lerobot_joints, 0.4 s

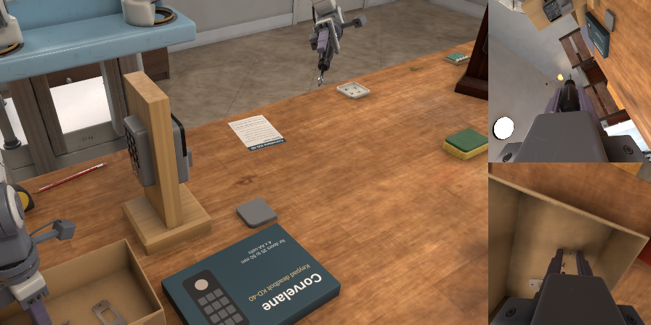R joints 7 74 57 0 50 68, 845 -255 21, 0 0 -100, -97 -26 0, 24. L joints 66 63 91 72 99 93, 644 447 237, 72 -69 1, 25 26 -93, 29. Torso joints 726. Camera 1365 -194 649, -69 41 -60, 52 86 -1
{"right_j1.pos": 7.1, "right_j2.pos": 73.6, "right_j3.pos": 56.7, "right_j4.pos": 0.1, "right_j5.pos": 49.9, "right_j6.pos": 67.9, "right_grip.pos": 30, "left_j1.pos": 66.4, "left_j2.pos": 63.4, "left_j3.pos": 90.6, "left_j4.pos": 72.1, "left_j5.pos": 99.1, "left_j6.pos": 93.5, "left_grip.pos": 36, "t1.pos": 726.5}

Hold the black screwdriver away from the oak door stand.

{"right_j1.pos": 7.1, "right_j2.pos": 71.3, "right_j3.pos": 58.1, "right_j4.pos": 0.1, "right_j5.pos": 50.8, "right_j6.pos": 67.9, "right_grip.pos": 30, "left_j1.pos": 66.4, "left_j2.pos": 63.5, "left_j3.pos": 90.6, "left_j4.pos": 72.1, "left_j5.pos": 99.1, "left_j6.pos": 93.4, "left_grip.pos": 24, "t1.pos": 726.6}
